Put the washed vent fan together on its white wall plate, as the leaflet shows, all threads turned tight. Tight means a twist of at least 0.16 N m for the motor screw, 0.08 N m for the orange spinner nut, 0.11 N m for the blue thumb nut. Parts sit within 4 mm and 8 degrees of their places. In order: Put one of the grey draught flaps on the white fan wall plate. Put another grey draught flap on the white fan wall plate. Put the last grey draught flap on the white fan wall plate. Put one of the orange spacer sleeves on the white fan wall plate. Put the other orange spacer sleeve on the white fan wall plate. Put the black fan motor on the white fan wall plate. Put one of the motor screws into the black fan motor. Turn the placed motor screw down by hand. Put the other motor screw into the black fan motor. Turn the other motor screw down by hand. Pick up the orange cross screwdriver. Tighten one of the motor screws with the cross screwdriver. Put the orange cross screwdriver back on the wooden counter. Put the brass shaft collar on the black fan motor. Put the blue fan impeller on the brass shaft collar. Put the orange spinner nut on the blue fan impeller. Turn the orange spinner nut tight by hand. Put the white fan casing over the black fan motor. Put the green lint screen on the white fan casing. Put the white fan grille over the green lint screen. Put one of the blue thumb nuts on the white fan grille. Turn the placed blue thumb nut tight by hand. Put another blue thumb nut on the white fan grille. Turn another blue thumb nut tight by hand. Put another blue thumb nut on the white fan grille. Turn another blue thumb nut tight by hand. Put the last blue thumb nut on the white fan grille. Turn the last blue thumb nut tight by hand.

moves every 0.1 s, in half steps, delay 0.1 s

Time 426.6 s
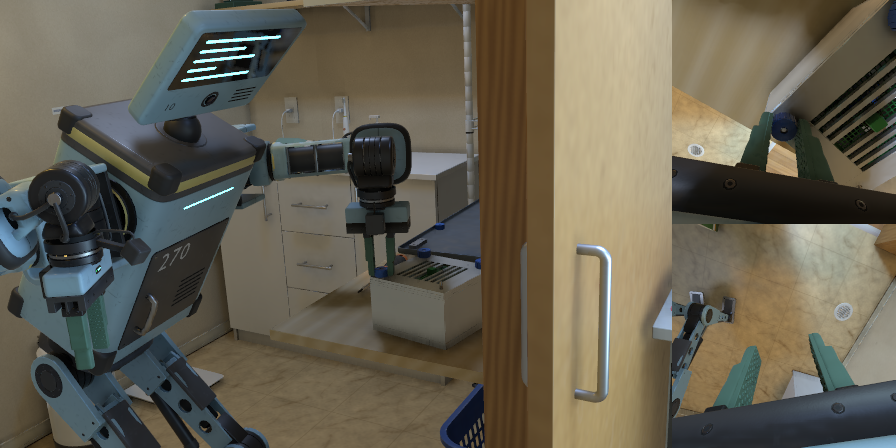C514 R415592463500600500500500400051e343564464 L513604563501600500591499458024e518561639

L498502499500620502500
L498502499500622502500
L498502499501620504500
L498502500501620504500
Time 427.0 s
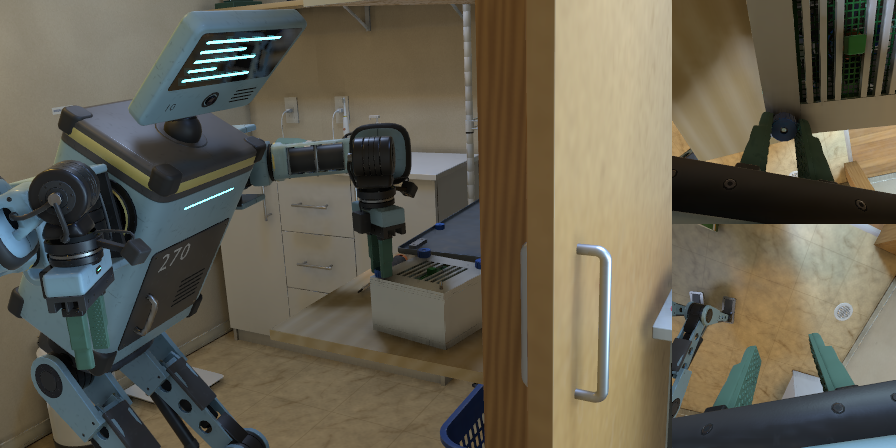C514 R415592463500600500500500400051e343564464 L513604563501600500535499406024e518561639

L498502500500618502500
L498502500500620502500
L498504500502618501500
L498504500502604501500
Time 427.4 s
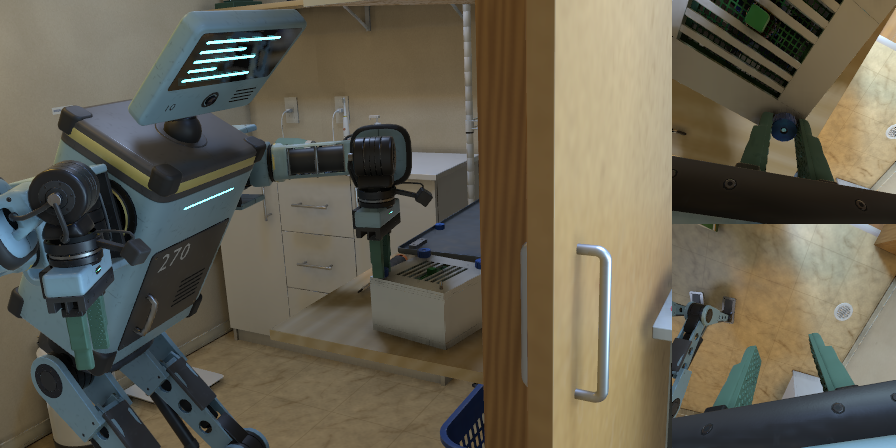C514 R415592463500600500500500400051e343564464 L513604563501600499451500413024e518562639

L498504500502588501500
L498504500500570502500
L500504500500554502500
L500504500500532500500
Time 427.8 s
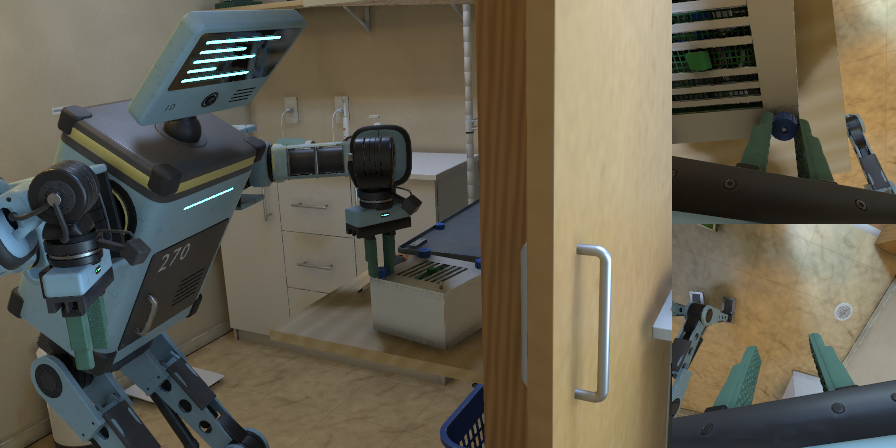C514 R415592463500600500500500400051e343564464 L513604563500600500410500456023e518563639

L500504498500512500500
hold
hold
L500504498500524500500
